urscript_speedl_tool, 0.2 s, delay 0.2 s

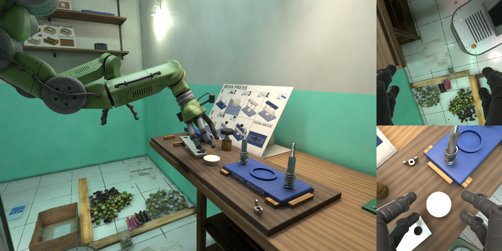R 69 211 638, 48 86 -14, -29 0 -96, 68, tips 18 -42 147, 18 42 147, -18 42 147, -18 -42 147. L -314 191 913, 13 99 -9, -97 11 -20, 126, tips 18 74 147, 18 -74 147, -18 -74 147, -18 74 147. Base. Camera 304, 0 23 97, 100 0 0

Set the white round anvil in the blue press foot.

speedl(in_tool([-0.027, 0.003, 0.082, -0.01, -0.01, -0.01]), a=5) # right
rq_move(117) # right
set_thumb([0.000, 0.000, 0.000]) # right
set_index([0.000, 0.000, 0.000]) # right
set_middle([0.000, 0.000, 0.000]) # right
set_ring([0.000, 0.000, 0.000]) # right
speedl(in_tool([0.000, 0.000, 0.000, 0.00, 0.00, 0.00]), a=5) # left
rq_move(0) # left
set_thumb([0.000, 0.000, 0.000]) # left
set_index([0.000, 0.000, 0.000]) # left
set_middle([0.000, 0.000, 0.000]) # left
set_ring([0.000, 0.000, 0.000]) # left
set_base([0.000, 0.000, 0.00])
